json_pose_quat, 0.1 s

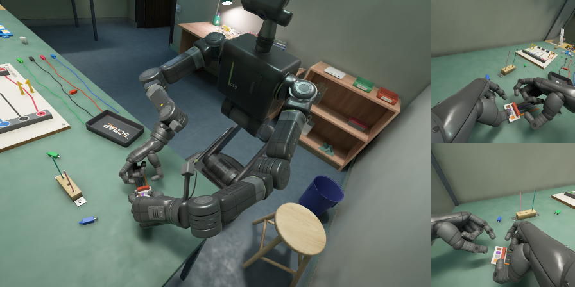R 639 85 43, 29 58 -76, 89 -45 0, 28, tips 16 17 107, 16 76 107, 6 44 74, -10 40 66, -21 39 60. L 658 123 54, -36 -65 -67, -90 43 6, 7, tips 15 -34 124, 21 -71 127, 5 -41 66, -10 -38 60, -21 -38 55. Base. Camera 859 400 597, -65 -37 -66, -66 71 24
{"right": {"position": [0.639, 0.085, 0.043], "rotation": [0.181, -0.800, -0.491, -0.293], "gripper": 0.028, "thumb": [0.016, 0.017, 0.107], "index": [0.016, 0.076, 0.107], "middle": [0.006, 0.044, 0.074], "ring": [-0.010, 0.040, 0.066], "little": [-0.021, 0.039, 0.060]}, "left": {"position": [0.658, 0.123, 0.054], "rotation": [0.360, 0.496, -0.767, 0.194], "gripper": 0.007, "thumb": [0.015, -0.034, 0.124], "index": [0.021, -0.071, 0.127], "middle": [0.005, -0.041, 0.066], "ring": [-0.010, -0.038, 0.060], "little": [-0.021, -0.038, 0.055]}, "base": [0.000, 0.000, 0.000]}

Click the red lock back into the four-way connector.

{"right": {"thumb": [0.016, 0.017, 0.106], "index": [0.017, 0.077, 0.107]}, "left": {"gripper": 0.004, "thumb": [0.015, -0.035, 0.124], "index": [0.021, -0.067, 0.127], "middle": [0.005, -0.040, 0.064], "ring": [-0.010, -0.038, 0.059], "little": [-0.021, -0.038, 0.054]}}
